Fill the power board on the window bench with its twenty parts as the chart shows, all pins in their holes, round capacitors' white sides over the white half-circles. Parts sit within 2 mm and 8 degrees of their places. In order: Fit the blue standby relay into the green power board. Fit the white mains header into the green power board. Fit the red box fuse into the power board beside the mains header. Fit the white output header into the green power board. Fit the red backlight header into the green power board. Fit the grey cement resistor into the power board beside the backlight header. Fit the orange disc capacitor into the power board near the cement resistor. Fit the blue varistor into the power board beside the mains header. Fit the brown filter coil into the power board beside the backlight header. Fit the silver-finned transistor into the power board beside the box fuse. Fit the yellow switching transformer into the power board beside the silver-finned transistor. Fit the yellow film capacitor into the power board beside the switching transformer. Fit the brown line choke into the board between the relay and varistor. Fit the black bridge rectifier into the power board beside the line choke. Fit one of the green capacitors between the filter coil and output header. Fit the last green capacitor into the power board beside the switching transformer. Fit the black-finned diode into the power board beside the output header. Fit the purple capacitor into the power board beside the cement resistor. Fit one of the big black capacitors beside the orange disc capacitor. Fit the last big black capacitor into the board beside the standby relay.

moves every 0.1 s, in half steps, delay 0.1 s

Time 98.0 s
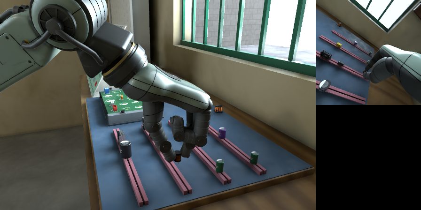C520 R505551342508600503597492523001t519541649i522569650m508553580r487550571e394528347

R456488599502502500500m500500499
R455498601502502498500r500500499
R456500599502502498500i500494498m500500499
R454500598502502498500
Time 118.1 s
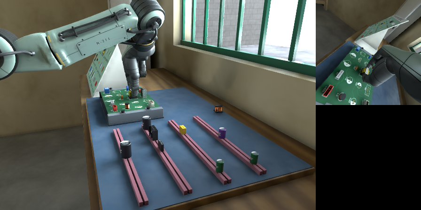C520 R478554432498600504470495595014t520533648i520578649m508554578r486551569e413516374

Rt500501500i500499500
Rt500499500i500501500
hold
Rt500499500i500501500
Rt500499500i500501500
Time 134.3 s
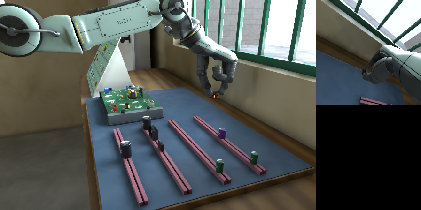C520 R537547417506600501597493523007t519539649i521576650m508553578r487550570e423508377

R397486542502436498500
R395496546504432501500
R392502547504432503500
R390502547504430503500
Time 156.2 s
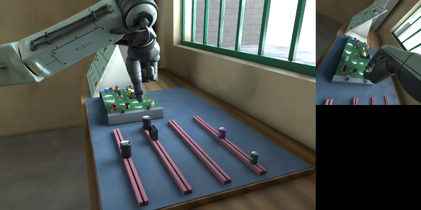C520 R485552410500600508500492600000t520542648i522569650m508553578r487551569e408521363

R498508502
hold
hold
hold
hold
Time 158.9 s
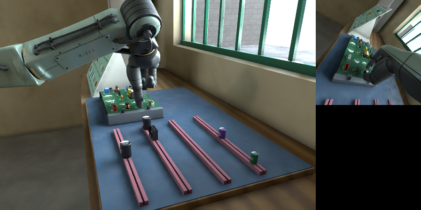C520 R485555411499600509499491600006t519537649i521575650m508550586r487548579e408521363

hold
Rm500501502
R500496500
R500478500m500501502
R507460493500504500500t500498500i499502500m499501502
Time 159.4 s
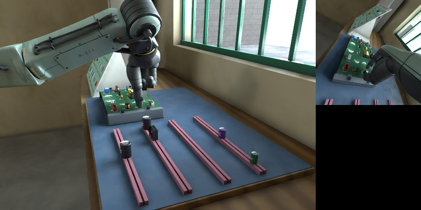C520 R485553411499600509499491600007t519537649i521575650m508551588r487548579e409521363

R531464466500520500500t500496500i499504500
R557480437500538500500
R574492418500548500500i500502500
R581498411498554500500
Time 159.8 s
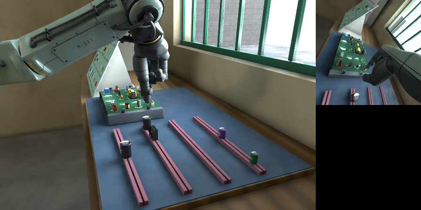C520 R496548399501600509523491597012t519534649i520578650m508552590r487549579e411520358

R586500409498556500500
R586500409498556500500
R584500409498556498500
R584500409498556498500
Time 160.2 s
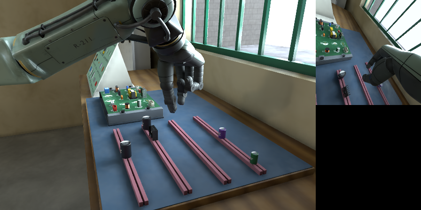C520 R514548379503600507561492579012t519534648i521578650m508552590r487549579e416517352

R584500409498556500500
R586500409498556498500
R583502413496554497500
R576506420496550497500
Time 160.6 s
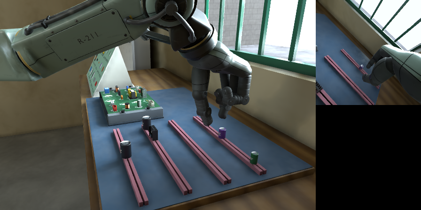C520 R533548359505600505588493548012t519534648i521578650m508552590r487549579e422511348

R564514432498542498500
R550522447498532498500
R531528468496520497500
R512530488498510498500
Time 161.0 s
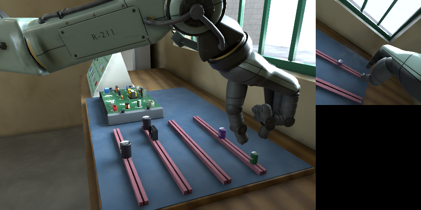C520 R544552347506600503597494525012t519534648i521578650m508552590r487549579e428506345

R502520498498504498500
hold
hold
hold
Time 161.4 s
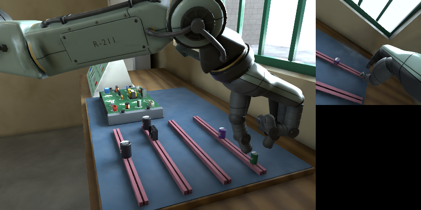C520 R544555346507600502597493523012t519534648i521578650m508552590r487549579e428507346

R500508500500496500500
R498516500500494500500t500501500i500499500
R498520500
R498520500t500502500i500498500
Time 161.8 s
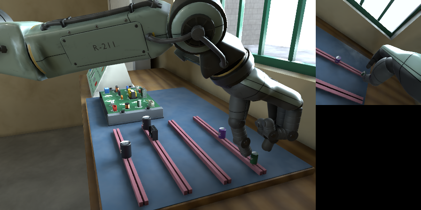C520 R544558346507600502596493526012t519534648i521578650m508552590r487549579e428507345

R500514500t500501500
R500510500t500504499i500495499m500500498r500500499
Rt500501500i500498500m500501500r500500501
Rt500499500i500499500
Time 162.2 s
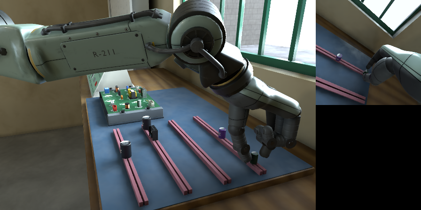C520 R544560346507600502596493526008t519537648i521574650m508552589r487548580e427507345

Rt500502500i500497499m500500499r500500499
Rt500500501i500499500m500500501r500500499
Rt500504500i500496500r500499500
Rt500504501m500500501r500500501
Rt500505500i500496500
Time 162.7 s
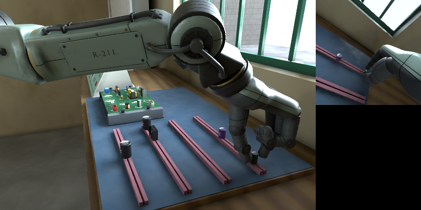C520 R544560346507600502596493526004t519539649i521571650m508553590r487548580e427507345

Rt500505500i500497500
Rt500503499i500498499
Rt501506498i501494498m500500497r500500497
Rm500499496r500500496
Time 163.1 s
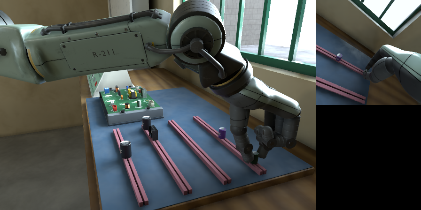C520 R544560346507600502596493526001t519541649i521570650m508553589r487548579e427507345

Rt501507498i501494498m500500496
Rm500500496r500500496
Rm500500496
Rm500500496r500500497
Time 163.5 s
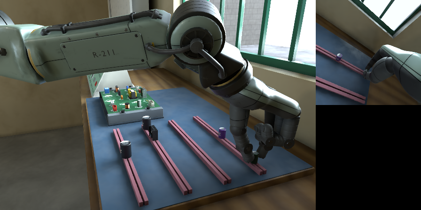C520 R544560346507600502596493526000t520542649i522569650m508553584r487549574e427507345

Rm500500496r500501497
hold
R500496500m500500497r500501497
R498478502
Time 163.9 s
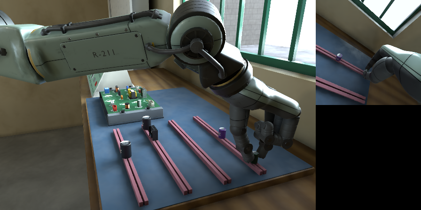C520 R544560346507600502596493526000t520542649i522569650m508553580r487550571e427507345

R495456505m500501498r500501498
R481440522
R464436541
R449454563
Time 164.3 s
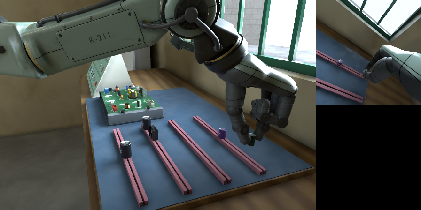C520 R540548351507600503596492526001t520542649i522569650m508554578r487551569e424510347

R437476576500502502500
R430492581
R430498583502502502500
R430502583502502502500
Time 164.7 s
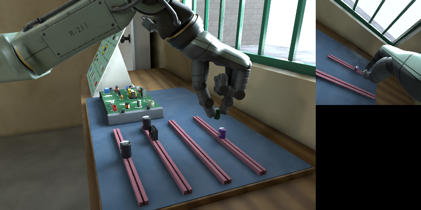C520 R525544368507600502597492524001t520542649i522569650m508554578r487551569e412519355

R430502583500502502500
R430502583500502502500
R430502583502502502500
R430502583502502502500
